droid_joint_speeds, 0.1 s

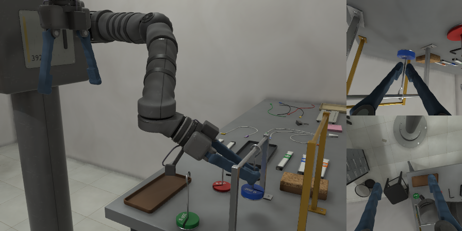R joints 106 46 -86 126 -112 118 -138, 384 -161 288, 0 0 -100, 0 100 0, 124. L joints 91 -11 -133 59 -151 81 -85, 751 3 93, 77 34 -53, -40 91 0, 7. Camera 934 -611 398, -51 82 -26, 85 53 0

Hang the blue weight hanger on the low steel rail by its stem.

[0.00, 0.00, 0.00, 0.00, 0.00, 0.00, 0.00, 0.00, 0.30, -0.04, 0.00, 0.56, 0.01, 0.36, 0.16, 0.79]
